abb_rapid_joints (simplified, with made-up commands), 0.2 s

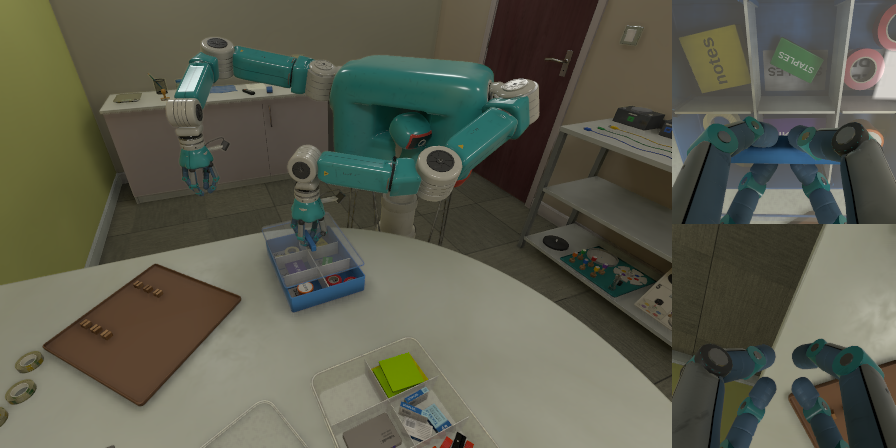R joints 82 88 -90 102 100 -73 5, 436 -447 177, 0 0 -100, 91 41 0, 22, tips 0 -18 123, 17 0 123, 0 17 123, -17 0 123. L joints 77 -5 -61 61 65 -94 -11, 419 -114 104, -1 -1 -100, -8 100 -1, 16, tips 0 14 122, 15 0 122, 0 -16 122, -16 0 122. Torso joints 426. Base. Camera 1033 277 645, -74 -37 -56, -46 89 0
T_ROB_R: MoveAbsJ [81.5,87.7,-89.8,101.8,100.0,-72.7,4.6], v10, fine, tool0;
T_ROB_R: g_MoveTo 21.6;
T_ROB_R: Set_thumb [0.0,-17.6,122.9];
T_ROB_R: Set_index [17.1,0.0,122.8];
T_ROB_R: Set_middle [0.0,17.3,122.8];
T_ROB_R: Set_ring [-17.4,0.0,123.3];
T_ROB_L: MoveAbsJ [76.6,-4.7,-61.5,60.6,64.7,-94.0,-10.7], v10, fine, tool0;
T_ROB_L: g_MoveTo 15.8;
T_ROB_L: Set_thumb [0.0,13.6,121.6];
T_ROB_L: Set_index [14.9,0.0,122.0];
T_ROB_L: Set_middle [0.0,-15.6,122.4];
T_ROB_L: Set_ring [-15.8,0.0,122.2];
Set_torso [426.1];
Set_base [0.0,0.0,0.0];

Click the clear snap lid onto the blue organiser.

T_ROB_R: g_MoveTo 21.4;
T_ROB_R: Set_thumb [0.0,-17.7,122.9];
T_ROB_R: Set_index [17.2,0.0,122.7];
T_ROB_R: Set_middle [0.0,17.4,122.8];
T_ROB_R: Set_ring [-17.5,0.0,123.3];
T_ROB_L: MoveAbsJ [76.5,-4.7,-61.5,60.8,64.7,-94.0,-10.6], v10, fine, tool0;
T_ROB_L: g_MoveTo 0.8;
T_ROB_L: Set_thumb [0.0,-13.9,101.1];
T_ROB_L: Set_index [-24.1,-1.0,87.0];
T_ROB_L: Set_middle [0.0,24.4,85.3];
T_ROB_L: Set_ring [24.1,0.0,86.0];
Set_base [0.4,0.0,0.0];
